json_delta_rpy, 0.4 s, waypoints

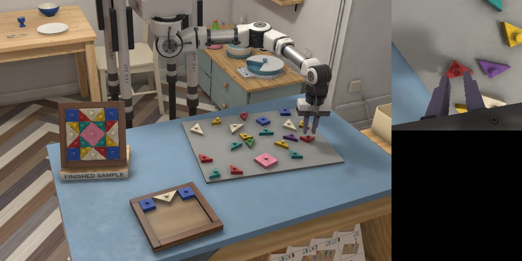R 718 370 58, -1 0 -100, -39 -92 0, 21. Base. Camera 1810 -553 936, -77 33 -54, 39 92 1

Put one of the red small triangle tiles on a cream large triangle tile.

{"arm": {"position": {"x": 3.0, "y": -1.5, "z": -21.2}}, "base": {"forward": -0.2, "left": 0.2, "turn_left": 0.0}}
